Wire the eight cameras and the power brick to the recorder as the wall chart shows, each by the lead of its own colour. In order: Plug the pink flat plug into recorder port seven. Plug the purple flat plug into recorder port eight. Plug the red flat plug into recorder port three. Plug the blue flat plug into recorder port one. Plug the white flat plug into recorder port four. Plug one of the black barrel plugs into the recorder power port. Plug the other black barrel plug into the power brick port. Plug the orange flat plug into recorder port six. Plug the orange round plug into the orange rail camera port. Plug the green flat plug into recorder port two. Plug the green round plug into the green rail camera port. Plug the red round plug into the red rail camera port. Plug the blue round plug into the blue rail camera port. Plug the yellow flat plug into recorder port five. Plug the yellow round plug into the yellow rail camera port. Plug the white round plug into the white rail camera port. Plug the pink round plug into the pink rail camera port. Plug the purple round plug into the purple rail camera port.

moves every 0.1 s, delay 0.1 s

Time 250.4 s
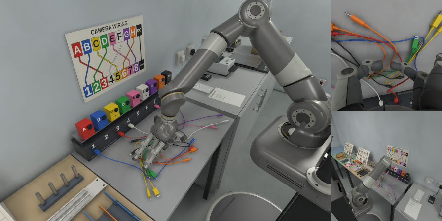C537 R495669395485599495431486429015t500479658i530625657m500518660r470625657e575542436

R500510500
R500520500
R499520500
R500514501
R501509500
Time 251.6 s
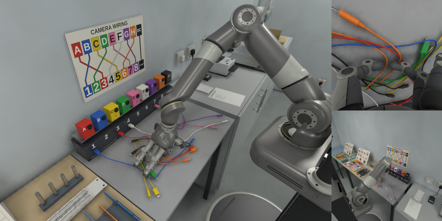C537 R495679395485599495431486429015t500479658i530625657m500518660r470625657e570546436

Rm500495500
Rt500504500m500495500
Rt500503500m500495500
Rt500503500m500495500
Rt500503500m500495500
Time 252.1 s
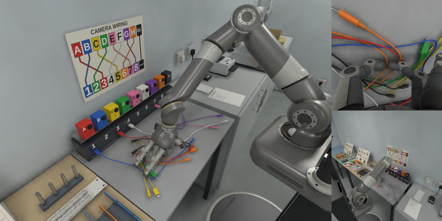C537 R495679395485599495431486429001t500486658i530625657m500510660r470625657e570546436

Rt500504500m500495500
Rt500504500m500495500
Rt500504500m500495500
Rt500500499m500498499
Rt500504497i500497503m500492495r500497503
Rt500507495i500493506m500487491r500493506
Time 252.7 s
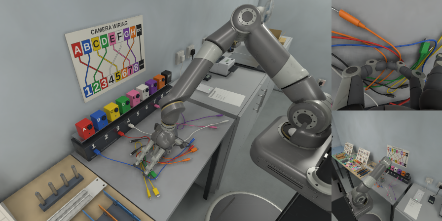C537 R495679395485599495431486429000t500487658i530625657m500508661r470625657e570546436

Rt500510494i500493506m500484490r500493506
Ri500492506r500492506
Ri500492506r500492506
Ri500492506r500492506
Ri500492505r500492505
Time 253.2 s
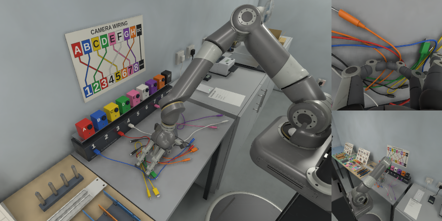C537 R495679395485599495431486429000t500488658i530613666m500507661r470613666e570546437

Ri500492505r500492505
Rt500508496i500492505m500487492r500492505
Rt500507496i500492505m500488493r500492505
Rt500508496i500492505m500487492r500492505
Rt500509495i500492505m500485491r500494503
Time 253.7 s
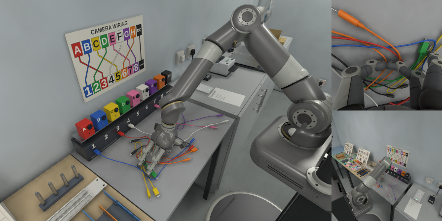C537 R495679394485599494431485429000t500488658i530610669m500507661r470601674e570546437

Ri500492505m500484490
Ri500492505
R500500501i500492505r500497501
R500495502
R500489503t500510494r500497501
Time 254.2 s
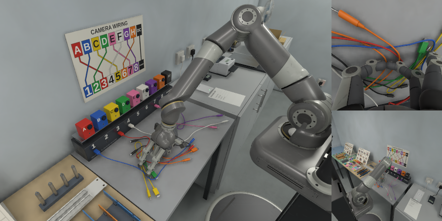C537 R495678395485599494431485429000t500488659i530606671m500507661r470596676e571546437

R499484503501501499500i500495503
R499481502i500497501e509492500
R499479503500501500500e511492501
R499477504500501500500i500498501e511490499
R499476505500501500500i500496501e512490499
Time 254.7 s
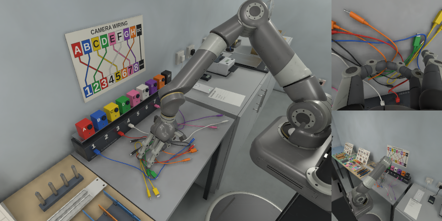C537 R494667397485599495430486430000t500488659i530600674m500507661r470594676e576541437

R498476507500502500500i500496502e512491500
R498475511500503500500i500497501
R498475515500504499500i500498501
R498476518501505499500
R498477520501506499500
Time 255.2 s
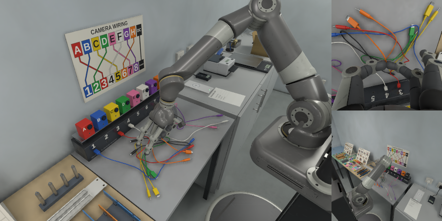C537 R493653403485599497426487435000t500488659i530595676m500507661r470594676e584535436

R498476522500506499500
R499476524500506499500
R499475525500506500500
R500474524501506500500e513494499
R501474525501506499500
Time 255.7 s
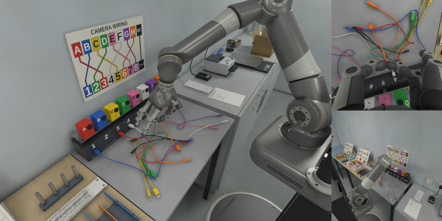C537 R493639416485599499418487444000t500488659i530595676m500507661r470594676e591531435

R503474525500505499500
R504473523500505499500
R505474523501505499500
R504475522501504499500
R504476522500504499500
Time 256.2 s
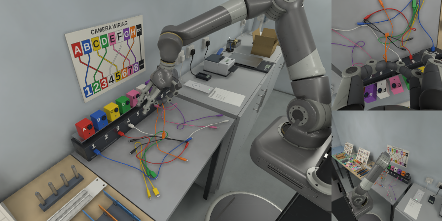C537 R495625430487599501413489451000t500488659i530595676m500507661r470594676e598527433

R504476522500504500500
R504477521500504500500
R504478519500504499500e506498499
R504481517501503499500e505498500
R503485515501503499500
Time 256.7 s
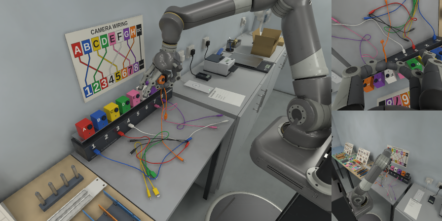C537 R497612441487599502410489458000t500488659i530595676m500507661r470594676e603524432

R502488511
R501494505500501500500
hold
hold
hold
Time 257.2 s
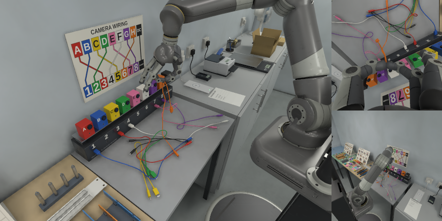C537 R498609444487599502409489459000t500488659i530595676m500507661r470594676e603524432

hold
hold
hold
hold
hold
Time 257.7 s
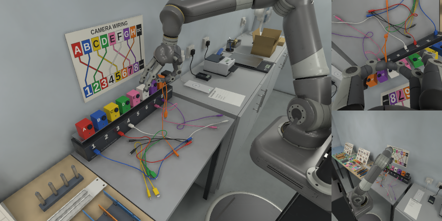C537 R498609444487599502409489459000t500488659i530595676m500507661r470594676e603524432

hold
hold
hold
hold
hold
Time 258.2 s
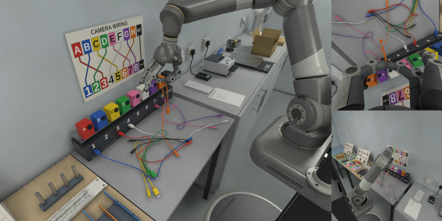C537 R498609444487599502409489459000t500488659i530595676m500507661r470594676e603524432

hold
hold
hold
hold
hold
